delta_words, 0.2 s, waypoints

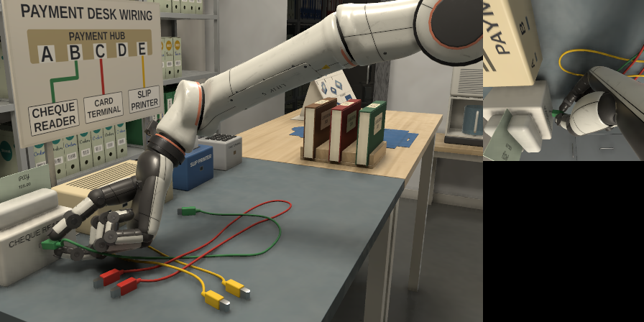R -275 306 665, -88 18 -45, 25 96 -11, 0, tips 21 61 176, 22 89 178, 9 64 88, -14 61 79, -31 59 72. Base. Camera 1223, 0 27 96, 100 0 0

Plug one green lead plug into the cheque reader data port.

R left 2 tipaway 0t502515494i503482494m500499501r500500500l501500500 B500500500
